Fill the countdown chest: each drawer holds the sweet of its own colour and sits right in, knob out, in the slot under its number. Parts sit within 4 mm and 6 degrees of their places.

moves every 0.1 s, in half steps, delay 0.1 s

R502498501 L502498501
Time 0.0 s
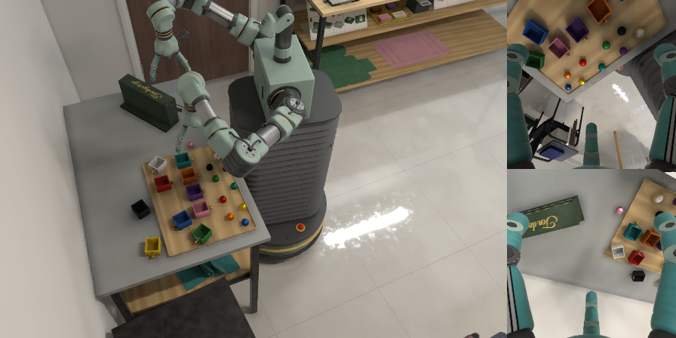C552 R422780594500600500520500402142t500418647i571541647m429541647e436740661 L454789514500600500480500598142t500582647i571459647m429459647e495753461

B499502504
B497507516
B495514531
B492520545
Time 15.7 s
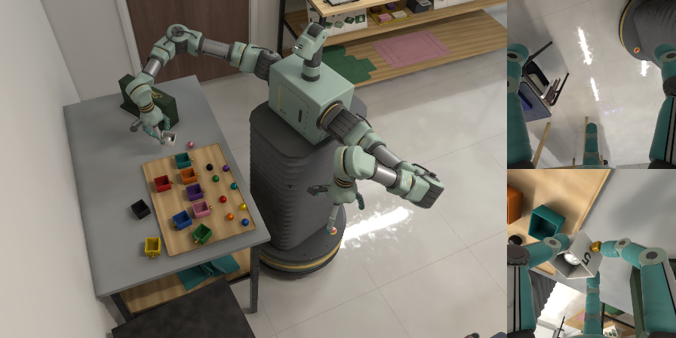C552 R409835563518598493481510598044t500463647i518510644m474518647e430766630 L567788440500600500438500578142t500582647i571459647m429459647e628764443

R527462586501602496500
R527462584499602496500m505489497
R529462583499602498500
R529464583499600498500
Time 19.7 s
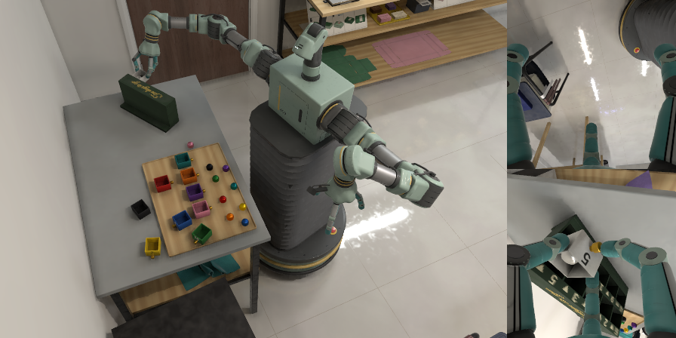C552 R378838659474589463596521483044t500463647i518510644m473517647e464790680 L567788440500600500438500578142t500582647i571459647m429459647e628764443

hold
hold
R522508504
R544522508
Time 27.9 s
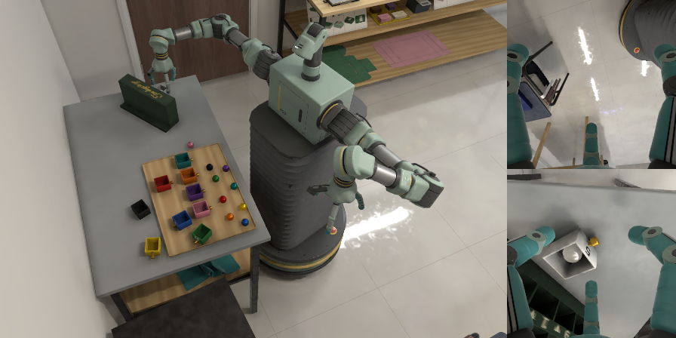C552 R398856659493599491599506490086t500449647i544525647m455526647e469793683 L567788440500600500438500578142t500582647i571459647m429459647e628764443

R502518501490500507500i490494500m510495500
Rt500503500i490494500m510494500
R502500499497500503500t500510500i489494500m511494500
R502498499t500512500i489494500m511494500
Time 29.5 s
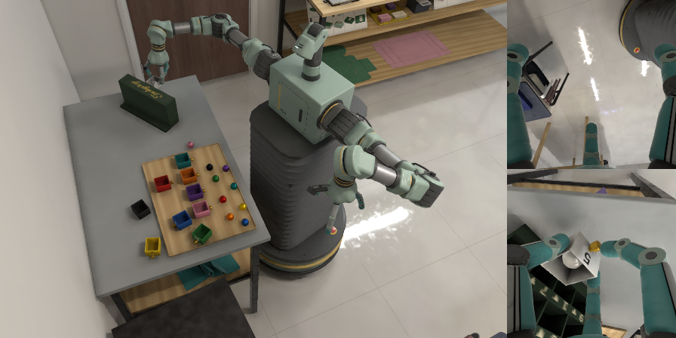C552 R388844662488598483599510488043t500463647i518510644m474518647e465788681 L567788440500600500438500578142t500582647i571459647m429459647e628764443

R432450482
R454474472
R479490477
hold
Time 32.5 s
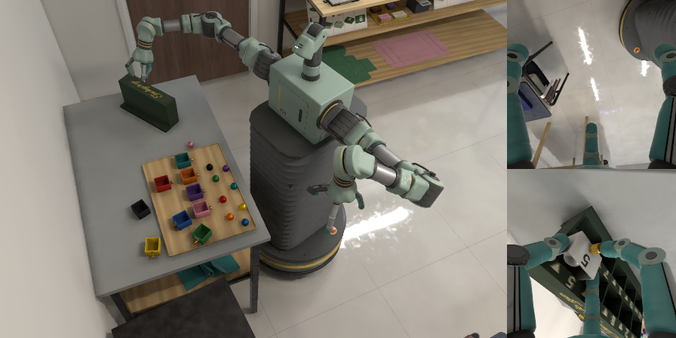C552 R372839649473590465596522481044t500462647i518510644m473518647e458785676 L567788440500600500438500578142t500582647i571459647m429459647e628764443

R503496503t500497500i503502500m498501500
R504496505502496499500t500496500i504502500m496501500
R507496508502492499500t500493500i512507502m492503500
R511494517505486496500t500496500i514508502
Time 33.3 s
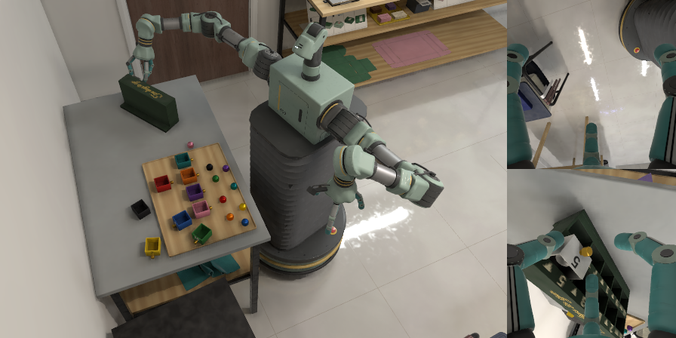C552 R375838654479592467598520494067t500457647i535520646m464521647e457784675 L567788440500600500438500578142t500582647i571459647m429459647e628764443

R526496509502480499500i501501500
R528496496500484500500
R525496486500490500500e513512509
R515496481
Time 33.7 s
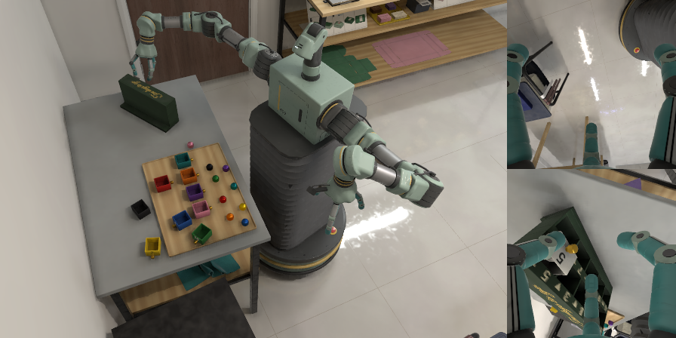C552 R379838656484593466598519505068t500458647i536521646m464521647e459785677 L567788440500600500438500578142t500582647i571459647m429459647e628764443

R502496479500498500500
R494496479
R489498476
R487498479
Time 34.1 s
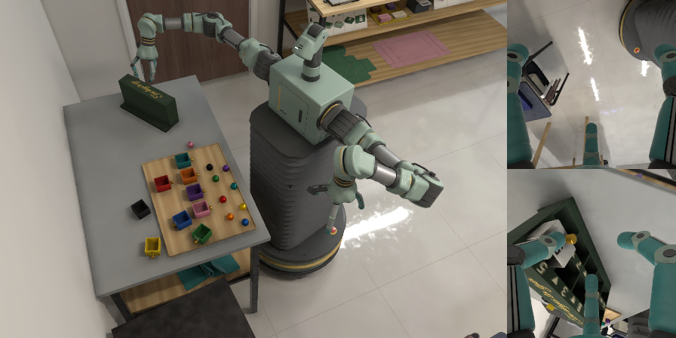C552 R379838652484593466598519507068t500458647i536521646m464521647e458785676 L567788440500600500438500578142t500582647i571459647m429459647e628764443

R488496481
R492496486
R495496489
hold
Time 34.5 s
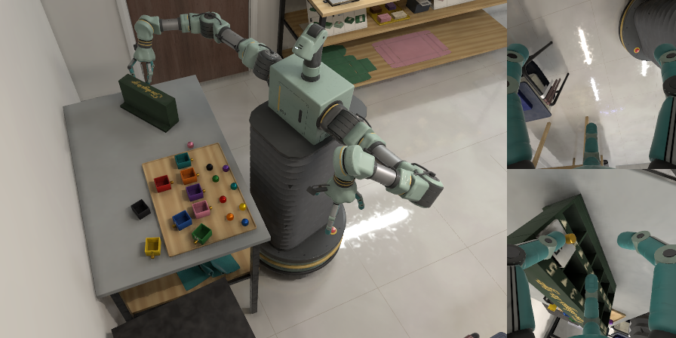C552 R377838649484593466598519507068t500458647i536521646m464521647e456784674 L567788440500600500438500578142t500582647i571459647m429459647e628764443

hold
hold
R516482520500502500500t500495500i504502500m496502500
R530464537502504499500t500490500i507504500m493504500
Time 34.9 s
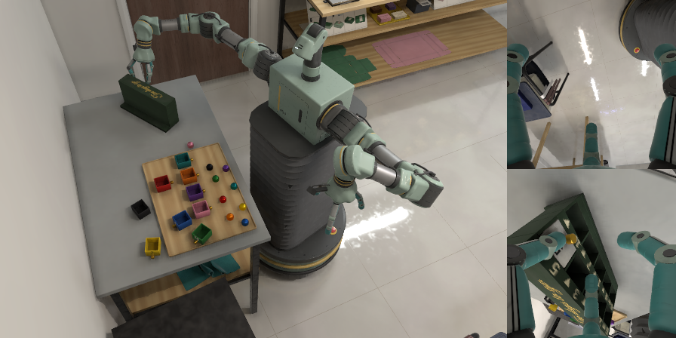C552 R377838649484593466598519506069t500457647i536521646m463521647e456784674 L567788440500600500438500578142t500582647i571459647m429459647e628764443

R532426537504508499500t500492500
R527396513507514496500t500497500
R533394470507516496500
R546414430509518495500
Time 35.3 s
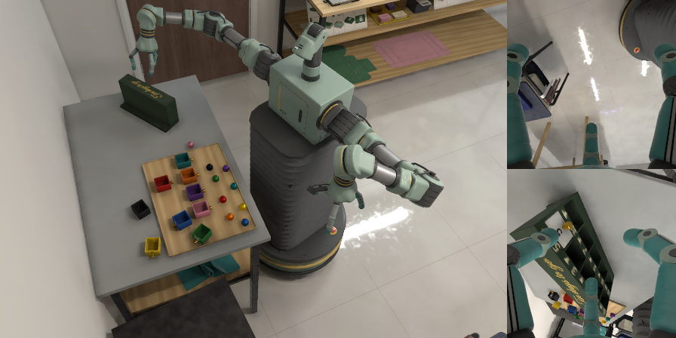C552 R382823652483594470598517500083t500450647i542525646m457525647e460784677 L567788440500600500438500578142t500582647i571459647m429459647e628764443

R561448397509516495500
R573474379507516496500e503510503 Le498500499
R579492371505514494500 Le502494501
R581496370505514494500
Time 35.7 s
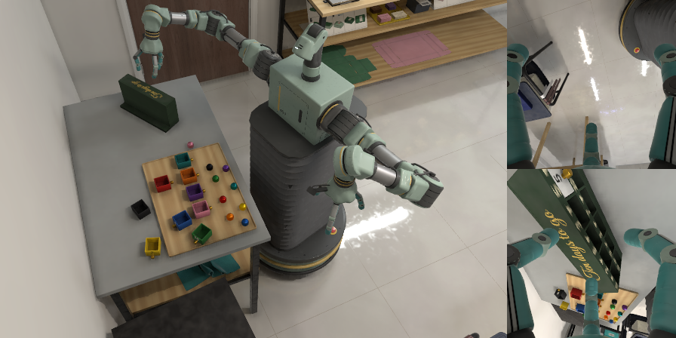C552 R394817632482596477598516490083t500450647i543525646m457525647e461785678 L567788440500600500438500578142t500582647i571459647m429459647e628764443

R580498368505512494500
R580500368505514494500
R580504368503514495500
R580510368504516493500 L502498499
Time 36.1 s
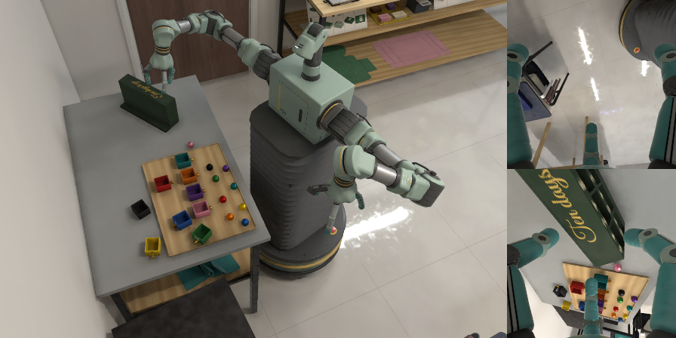C552 R408817608483597482597514482083t500450647i543525646m457525647e456781674 L567788440500600500438500578142t500582647i571459647m429459647e628763443

R579516371504516493500e442452436
R579522371504518493500e435442421
R577526373504518493500e431446406
R577530373506520492500e425454387
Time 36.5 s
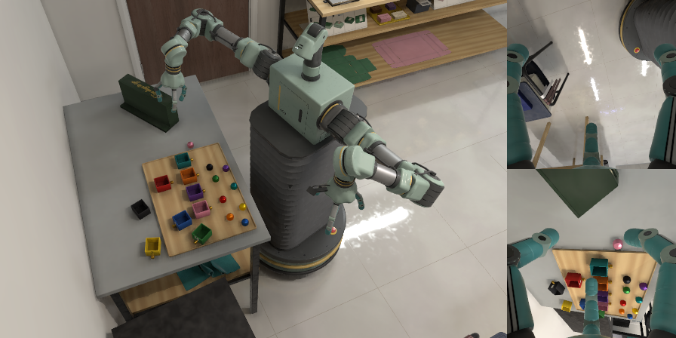C552 R422821585485598487595511472083t500450647i543525646m457525647e445772661 L567788440500600500438500578142t500582647i571459647m429459647e628763443

R577532371506520492500e426458368
R575534372504520493500
R575534374504520491500
R576532376504520491500
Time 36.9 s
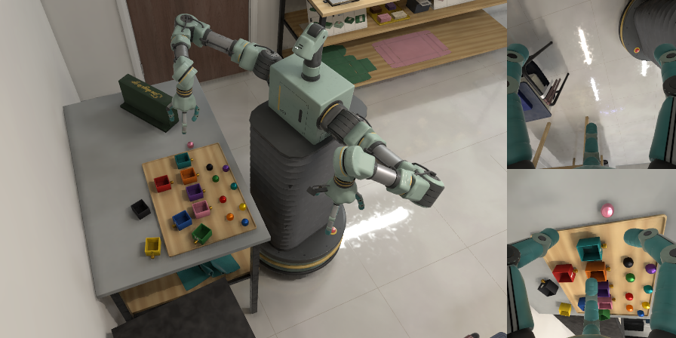C552 R436827562489599493592508461083t500450647i543525646m457525647e432766635 L567788439500600500438500578142t500582647i571459647m429459647e628763443

R575532374504520491500
R575532374504520491500
R575534374504520491500e487516337
R576532376502520491500
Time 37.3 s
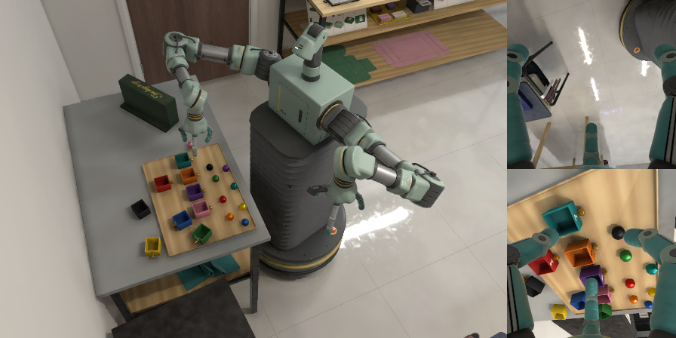C552 R450834538494600497586504450083t500450647i543525646m457525647e427767605 L567788439500600500438500578142t500582647i571459647m429459647e628763443

R576532376502518491500
R576532376502518491500
R574534376502520491500
R574534376502520491500
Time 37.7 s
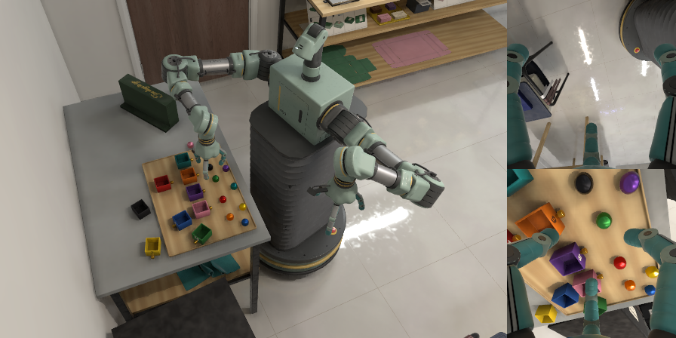C552 R463840515499600500580501440083t500450647i543525646m457525647e431773577 L567788439500600500438500578142t500582647i571459647m429459647e628763443

R574532376502520491500
R575532378502518491500
R573532380502518491500
R567534388500518492500
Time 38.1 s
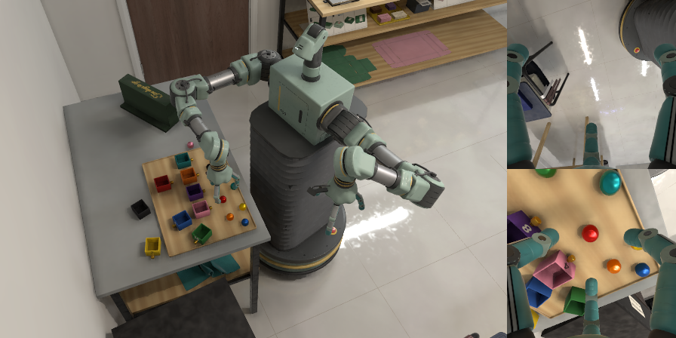C552 R477847493505600502572498430083t500450647i543525646m457525647e442780553 L567788439500600500438500578142t500582647i571459647m429459647e628763443

R553534411500514494500
R536534439499510496500
R518524468
R507510488498502499500
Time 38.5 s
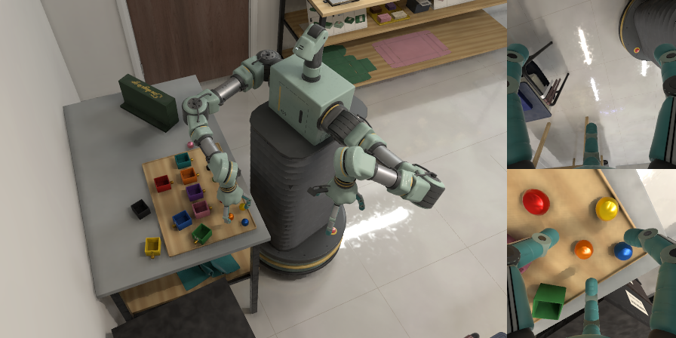C552 R485853479508600503567497425083t500450647i543525646m457525647e452786542 L567788439500600500438500578142t500582647i571459647m429459647e628763443

R500500500
hold
hold
hold
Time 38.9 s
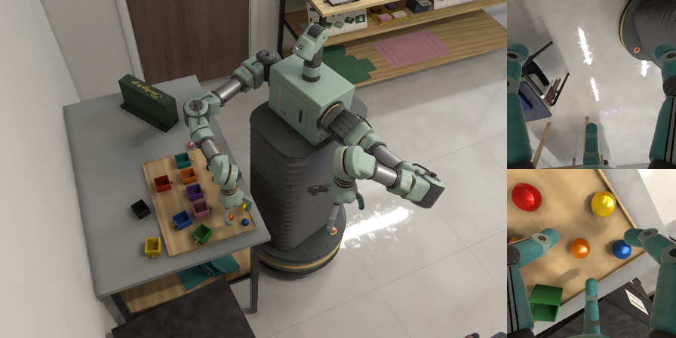C552 R485853479509600502566496425083t500450647i543525646m457525647e452786542 L567788439500600500438500578142t500582647i571459647m429459647e628763443

hold
R499498504
hold
R499498504
R499498504
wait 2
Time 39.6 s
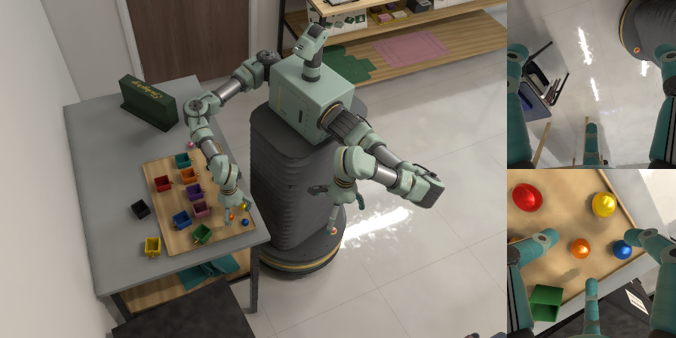C552 R485853479509600502566496425083t500450647i543525646m457525647e452786542 L567788439500600500438500578142t500582647i571459647m429459647e628763443

hold
R501512504t500508500i493496500m507496500
R499526504t500512500i490494500m510494500
R499532502t500512500i490494500m510494500
R499526502498502501500t500512500i490494500m511494500
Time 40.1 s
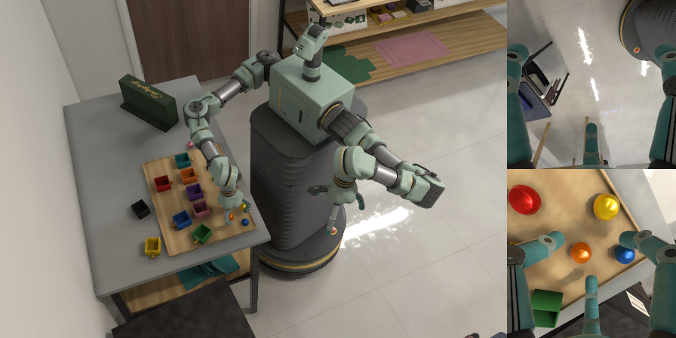C552 R485857479509600502566496425063t500461647i534520646m465520647e452789542 L567788439500600500438500578142t500582647i571459647m429459647e628763443

R501514502t500512500i490494500m511494500
Rt500512500i490494500m511494500
Rt500512500i490494500m511494500
Rt500512500i490494500m511493500
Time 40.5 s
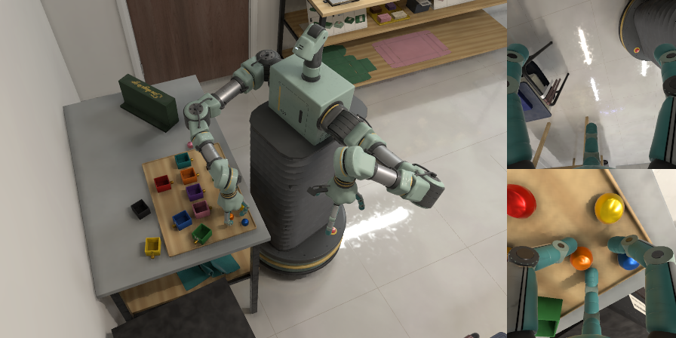C552 R485860479508600502566496425035t500476647i523513647m477513647e452790542 L567788439500600500438500578142t500582647i571459647m429459647e628763443

Rt500506500i490494500m505497500
R499494504t500502498i499499499m504496497
R496478507t500504497i498499497m507493495
R486460517500498500500t500505497
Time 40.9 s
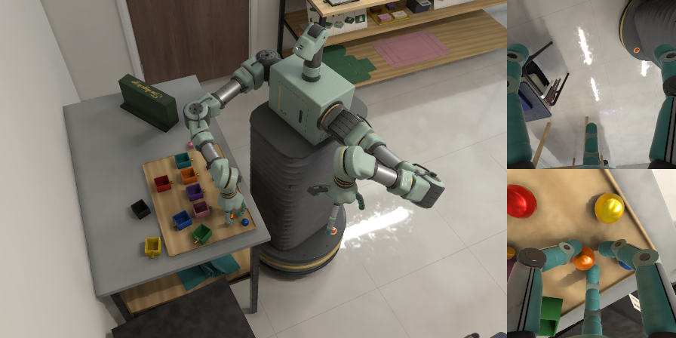C552 R485859479508600502566496425027t500478647i516509646m480514647e452790542 L567788439500600500438500578142t500582647i571459647m429459647e628763443

R460450543500496500500t500509497i496498498m508492496
R436454573500492500500m507492497
R413464594500490500500
R405474603500490500500
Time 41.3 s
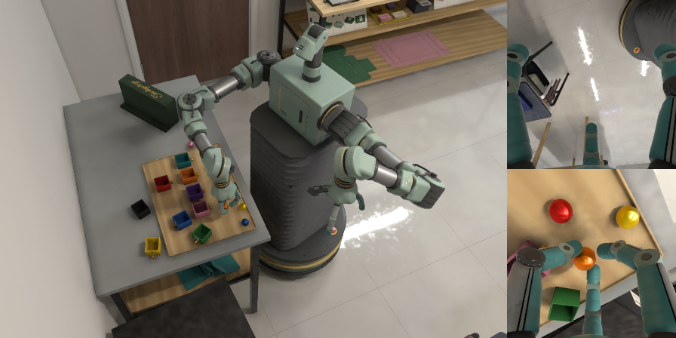C552 R475851490508600501569496428024t500479647i513508643m481514647e442784553 L567788439500600501438500578142t500582647i571459647m429459647e628763443

R402482606501490502500m507490496
R402484608501490502500
R402484608501488502500
R404484605500488500500
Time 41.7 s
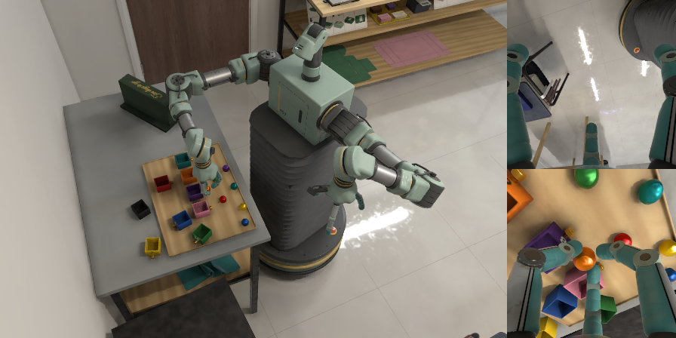C552 R456848508507600502573496432023t500479647i513507643m481514647e431780574 L567788439500600500438500578142t500582647i571459647m429459647e628763443

R410490599500490500500
R419498586501492502500
R443514563502494501500
R465522537m507489496
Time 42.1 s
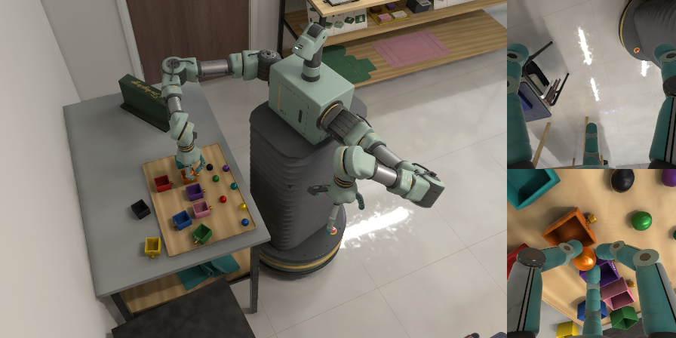C552 R442848524507600502577496437023t500479647i513507643m481514647e427778592 L567788440500600500438500578142t500582647i571459647m429459647e628763443

R486518517
hold
R499502504
hold
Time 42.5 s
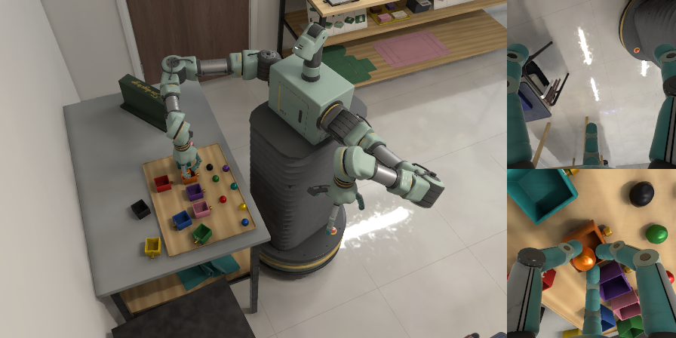C552 R440850526506600503578497437023t500479647i513507643m481514647e427780593 L567788439500600500438500578142t500582647i571459647m429459647e628763443

hold
R501498502t500506498m506493497
R502500501t500502499m502497499
Rt500499500i501500500m499500500
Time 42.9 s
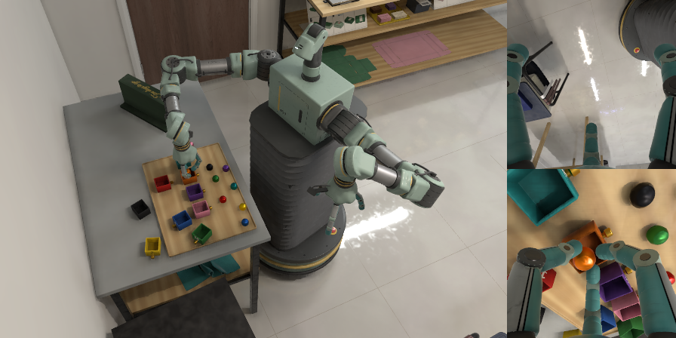C552 R440851526506600503577497437024t500479647i513507643m481514647e427780593 L567788439500600500438500578142t500582647i571459647m429459647e628763443

Rt500498500i502501500m498501500
R501496502t500497500i504502500m497501500
Rt500496500i504503501m496502500
Rt500489499i513507502m490504499
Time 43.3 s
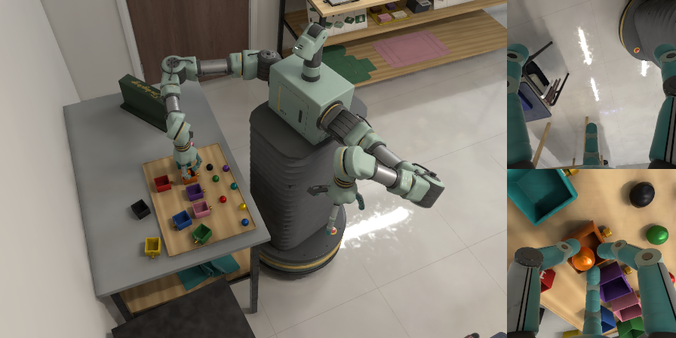C552 R440851526506600503577497437031t500475647i516509644m478515647e427780593 L567788439500600500438500578142t500582647i571459647m429459647e628763443

R501496502t500482500i520512503m484507500
Rt500476499i525515502m479510499
Rt500476500i525514501m479511500
Ri517510500
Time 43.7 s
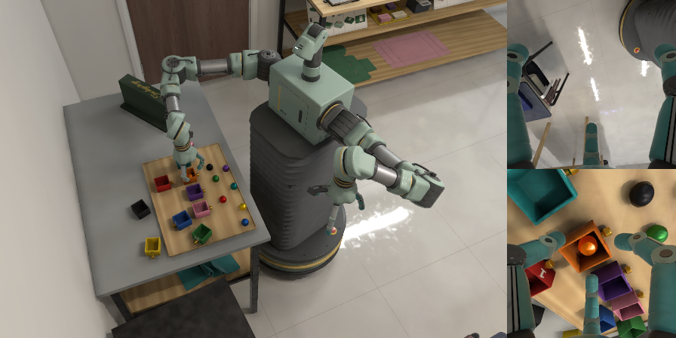C552 R440851526506600503577497437074t500454647i537522647m460523647e427780593 L567788439500600500438500578142t500582647i571459647m429459647e628763443

Ri510505500
hold
R499498502498500501500t500497500i504502500m497501500
R486496496496500507500t500497500m497501500
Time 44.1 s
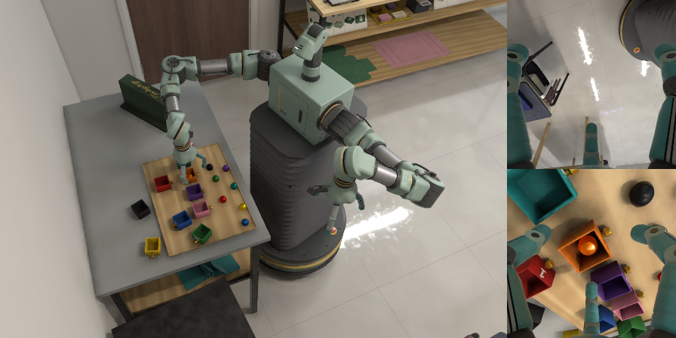C552 R440851526506600503577497437101t500441647i550529647m449529647e427780593 L567788439500600500438500578142t500582647i571459647m429459647e628763443

R473492487494500514500i503502500
R458488477492500521500
R448486472490500524500
R448488473490500524500
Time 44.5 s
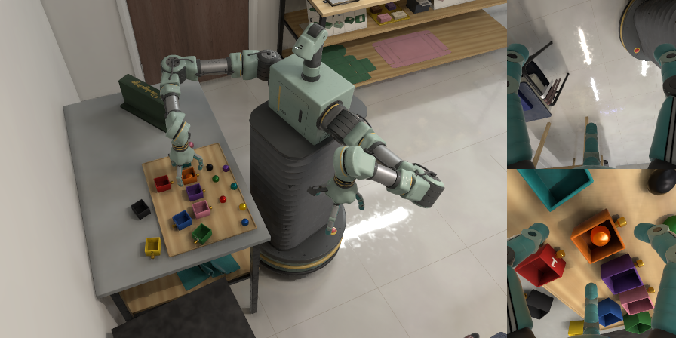C552 R433849522496600498578502437106t500439647i553530647m447530647e427778592 L567788439500600500438500578142t500582647i571459647m429459647e628763443

R456490479492500521500
R473502487
R488516495
R498522501
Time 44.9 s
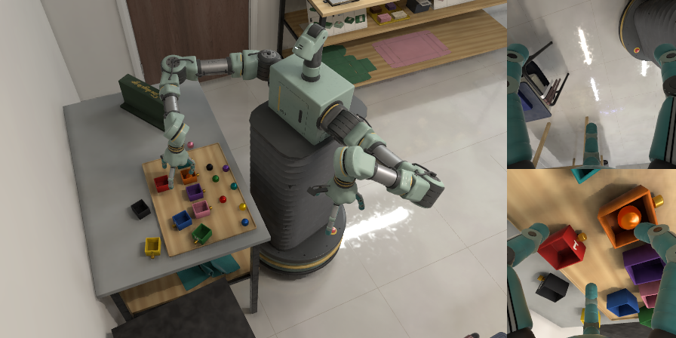C552 R427850518486599495577507437106t500439647i553531647m447530647e427778591 L567788439500600500438500578142t500582647i571459647m429459647e628763443

R501520504
R499510504
R497504505
R493500506
